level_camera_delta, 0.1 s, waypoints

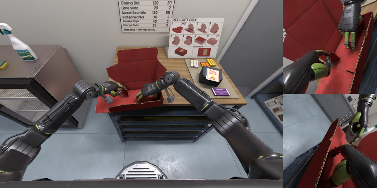R 35 571 413, -4 98 20, -100 -2 -10, 90, tips 14 -7 124, 23 100 126, 6 97 126, -10 41 62, -21 40 56. L -146 524 399, 7 99 12, -51 14 -85, 0, tips 32 -78 95, 29 -111 121, 5 -40 64, -10 -37 59, -22 -37 55. Base. Head 0 52. Camera 1437, 0 78 62, 100 0 0

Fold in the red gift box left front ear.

R502516498499500499486t501506501i500497501m500499500r500501498l500500498 L470480500501508499500t500500500i499500500m500500500r500500500l500500500 B500500501 E498500
